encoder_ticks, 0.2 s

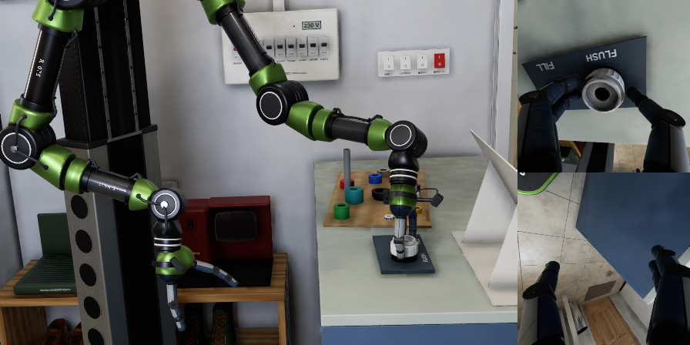R joints -25 -31 103 -17 -74 -21, 295 -146 834, 47 28 -83, 42 76 50, 126, tips 0 -75 146, 12 74 147, -12 74 147. L joints -4 28 58 29 -78 103, 634 155 927, -4 17 -98, 23 -96 -17, 64, tips 0 41 145, 12 -40 147, -12 -40 147. Torso joints 796. Base. Camera 1228 -1220 1500, -56 79 -26, 82 57 -5
1759,1694,3221,1853,1200,1806,126,0,-75,146,12,74,147,-12,74,147,2006,2366,2704,2381,1165,3220,64,0,41,145,12,-40,147,-12,-40,147,796,0,0,2048

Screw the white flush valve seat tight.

1758,1694,3221,1853,1200,1806,126,0,-75,146,12,74,147,-12,74,147,2006,2363,2708,2381,1167,3223,64,0,41,145,12,-40,147,-12,-40,147,796,0,0,2048
